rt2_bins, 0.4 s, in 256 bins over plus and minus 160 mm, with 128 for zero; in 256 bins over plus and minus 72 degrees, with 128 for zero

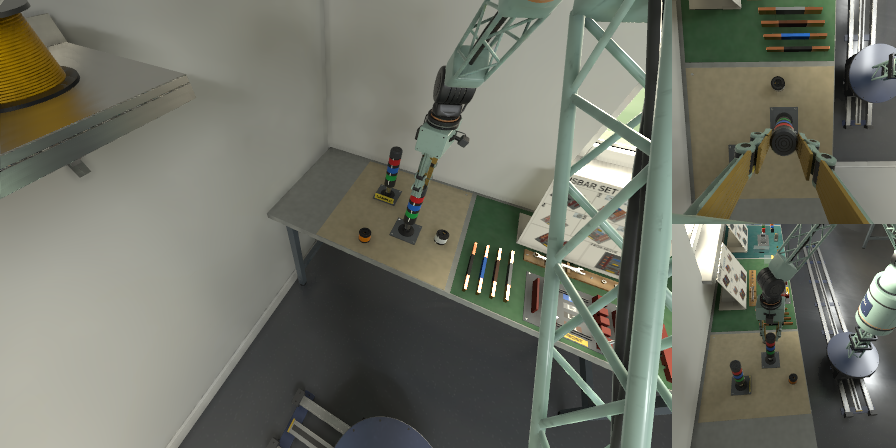R 797 320 255, 0 0 -100, -99 14 0, 49. Camera 47 247 873, 56 31 -77, 48 -87 0

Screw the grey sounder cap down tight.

0 128 128 128 128 128 128 149
